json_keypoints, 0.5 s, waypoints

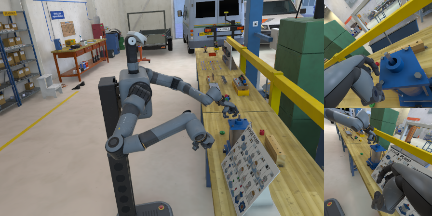R 330 -382 283, -17 38 -91, 91 42 1, 11, tips 17 28 107, 26 65 108, 6 44 75, -13 40 67. L 650 -14 239, 6 1 -100, -98 -16 -7, 11, tips 17 -27 108, 26 -65 109, 6 -44 75, -13 -40 66. Base. Camera 34 -1383 933, 11 92 -38, 99 -15 -7
{"right": {"points": [350.6, -427.8, 391.8, 316.3, -388.9, 282.6, 344.1, -375.9, 282.8], "thumb": [17.1, 27.6, 107.3], "index": [25.7, 65.5, 108.4], "middle": [5.6, 44.0, 74.7], "ring": [-13.1, 40.4, 66.6]}, "left": {"points": [642.7, -15.3, 358.7, 635.3, -16.5, 237.9, 665.4, -11.6, 239.9], "thumb": [17.3, -27.5, 108.0], "index": [25.6, -65.4, 109.4], "middle": [5.6, -43.6, 74.5], "ring": [-13.1, -39.9, 66.1]}, "base": [0.0, 0.0, 0.000]}

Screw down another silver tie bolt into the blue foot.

{"right": {"points": [350.7, -427.8, 391.8, 316.1, -388.9, 282.6, 344.3, -375.8, 282.7], "thumb": [17.7, 27.2, 107.3], "index": [25.2, 65.2, 108.2], "middle": [5.6, 44.1, 74.3], "ring": [-13.2, 40.4, 66.7]}, "left": {"points": [641.1, -20.8, 353.9, 637.1, -25.2, 233.1, 659.7, -4.6, 235.5], "thumb": [17.5, -27.7, 107.1], "index": [25.6, -64.4, 109.4], "middle": [5.6, -44.2, 74.9], "ring": [-13.1, -39.9, 66.2]}}
